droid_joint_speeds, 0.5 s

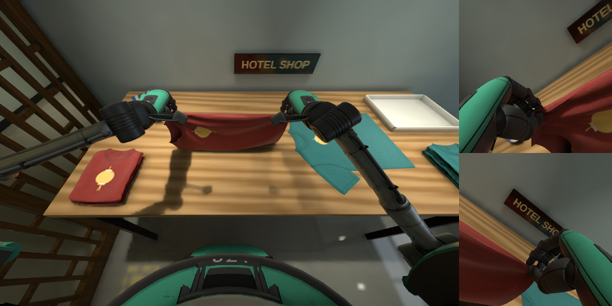R joints 18 39 -20 131 7 -71 41, 520 -187 991, 44 1 -90, 90 0 44, 0, tips 17 47 121, 24 58 125, 4 56 124, -12 52 122, -28 54 109. L joints 52 65 -60 130 13 -66 73, 522 190 992, 44 0 -90, -90 -1 -44, 0, tips 18 -46 121, 23 -60 126, 4 -55 124, -12 -52 122, -28 -53 109. Torso joints 277. Base. Head 0 48. Camera 117 0 1322, 60 0 -80, 0 -100 0

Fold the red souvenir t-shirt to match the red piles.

[-0.60, 0.10, 0.05, 0.20, -0.43, 0.33, 0.25, 1.00, 0.000, 0.000, 0.000, 0.000, 0.000, 0.000, 0.000, 0.000, 0.000, 0.000, 0.000, 0.000, 0.000, 0.000, 0.000, -0.37, 0.15, -0.14, 0.20, -0.62, 0.03, 0.38, 1.00, 0.000, 0.000, 0.000, 0.000, 0.000, 0.000, 0.000, 0.000, 0.000, 0.000, 0.000, 0.000, 0.000, 0.000, 0.000, 0.000, 0.000, 0.000, 0.000, 0.00, 0.00]
